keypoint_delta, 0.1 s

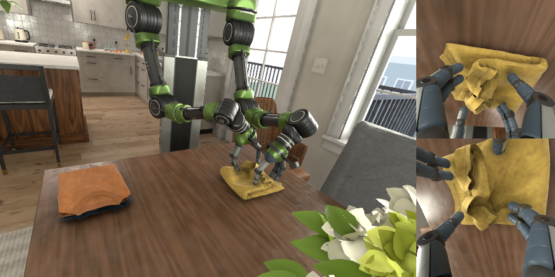R 207 404 737, 25 97 -7, -91 20 -37, 78, tips 0 -48 146, 12 47 147, -12 47 147. L 264 415 659, -9 99 12, -85 -1 -53, 78, tips 0 48 146, 12 -47 147, -12 -47 147. Base. Camera 465, 5 39 92, 99 -12 0

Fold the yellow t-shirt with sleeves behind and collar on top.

R495502495521484512517505512t500500500i500500500m500500500 L493501498516509509523489513t500500500i500500500m500500500
